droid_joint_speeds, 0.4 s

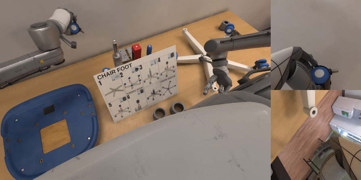R joints 10 92 -51 114 112 -94 116, 193 -476 157, -51 79 -35, -64 -62 -46, 80, tips 11 3 134, 26 99 135, 7 99 135, -11 44 71. L joints 64 38 -77 95 -2 -45 66, 771 3 306, 60 -4 -80, -63 59 -50, 33, tips 14 -23 134, 26 -79 136, 6 -65 133, -11 -47 60. Torso joints 772. Base. Camera 114 -27 732, 42 -21 -88, -44 -90 0

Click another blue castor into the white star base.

[0.00, 0.00, 0.00, 0.00, 0.00, 0.00, 0.01, 0.23, 0.000, 0.000, 0.000, 0.000, 0.000, 0.000, 0.000, 0.000, 0.000, 0.000, 0.000, 0.000, 0.00, 0.00, 0.00, 0.00, 0.00, 0.00, 0.00, 0.83, -0.003, -0.002, 0.000, 0.000, 0.000, 0.000, 0.000, 0.000, 0.000, 0.000, 0.000, 0.000, 0.000, -0.012, -0.119, 0.000]
